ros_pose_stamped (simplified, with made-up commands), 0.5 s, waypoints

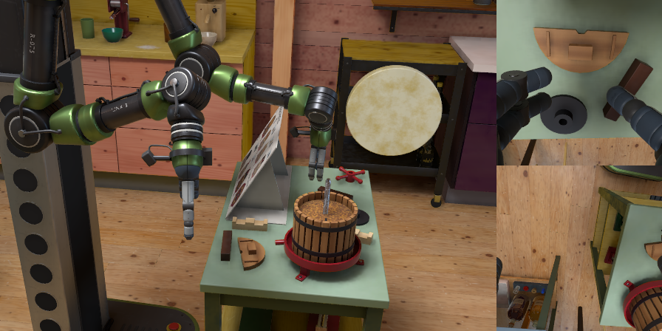R 338 -300 278, 0 0 -100, -26 97 0, 126, tips 0 -75 146, 12 74 147, -12 74 147. L 567 231 129, -1 0 -100, 6 100 0, 45, tips 0 32 146, 12 -30 147, -12 -30 147. Base. Camera 606 -1233 856, -14 89 -44, 99 17 2
right_pose: {position: {x: 0.3380, y: -0.2997, z: 0.2783}, orientation: {x: 0.129, y: -0.992, z: -0.002, w: 0.001}}
right_gripper: {position: 0.1261}
right_thumb: {thumb_x: 0.0000, thumb_y: -0.0749, thumb_z: 0.1456}
right_index: {index_x: 0.0115, index_y: 0.0737, index_z: 0.1467}
right_middle: {middle_x: -0.0115, middle_y: 0.0737, middle_z: 0.1467}
left_pose: {position: {x: 0.5671, y: 0.2309, z: 0.1285}, orientation: {x: -0.029, y: -1.000, z: -0.001, w: 0.005}}
left_gripper: {position: 0.0451}
left_thumb: {thumb_x: 0.0000, thumb_y: 0.0317, thumb_z: 0.1456}
left_index: {index_x: 0.0115, index_y: -0.0305, index_z: 0.1467}
left_middle: {middle_x: -0.0115, middle_y: -0.0305, middle_z: 0.1467}
base: {forward: 0.0000, left: 0.0000, turn_left: 0.000}

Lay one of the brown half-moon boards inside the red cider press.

right_pose: {position: {x: 0.3382, y: -0.2996, z: 0.2782}, orientation: {x: 0.130, y: -0.992, z: -0.002, w: 0.001}}
right_index: {index_x: 0.0115, index_y: 0.0736, index_z: 0.1468}
right_middle: {middle_x: -0.0115, middle_y: 0.0736, middle_z: 0.1468}
left_pose: {position: {x: 0.5596, y: 0.2327, z: 0.0472}, orientation: {x: -0.009, y: -1.000, z: -0.002, w: 0.001}}
left_gripper: {position: 0.0455}
left_thumb: {thumb_x: 0.0000, thumb_y: 0.0316, thumb_z: 0.1459}
left_index: {index_x: 0.0115, index_y: -0.0310, index_z: 0.1468}
left_middle: {middle_x: -0.0115, middle_y: -0.0310, middle_z: 0.1468}
base: {forward: 0.0000, left: 0.0001, turn_left: 0.000}
